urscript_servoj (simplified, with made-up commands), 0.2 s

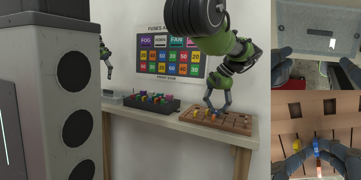R joints 17 0 83 38 -94 73, 436 -259 895, 0 0 -100, -2 -100 0, 6, tips 0 -12 146, 12 12 147, -12 12 147. L joints 27 -4 103 38 -112 72, 405 312 986, 4 1 -100, -1 -100 -1, 80, tips 0 49 145, 12 -48 147, -12 -48 147. Torso joints 834. Base. Camera -296 -344 1118, 83 52 -22, 54 -84 1
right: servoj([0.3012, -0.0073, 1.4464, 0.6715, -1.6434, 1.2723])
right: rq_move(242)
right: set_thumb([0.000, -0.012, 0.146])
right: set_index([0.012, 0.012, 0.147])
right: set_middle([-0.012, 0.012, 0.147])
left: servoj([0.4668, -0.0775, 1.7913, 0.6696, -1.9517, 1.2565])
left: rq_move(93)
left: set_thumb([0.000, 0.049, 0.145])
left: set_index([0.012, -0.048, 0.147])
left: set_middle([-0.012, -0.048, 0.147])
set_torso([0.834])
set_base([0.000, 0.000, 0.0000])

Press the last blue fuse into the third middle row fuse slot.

right: servoj([0.2816, -0.0248, 1.5412, 0.6796, -1.6911, 1.3363])
right: rq_move(255)
right: set_thumb([0.000, 0.012, 0.132])
right: set_index([0.012, -0.006, 0.138])
right: set_middle([-0.012, -0.007, 0.138])
left: rq_move(92)
left: set_thumb([0.000, 0.049, 0.146])
set_base([0.000, 0.000, 0.0002])
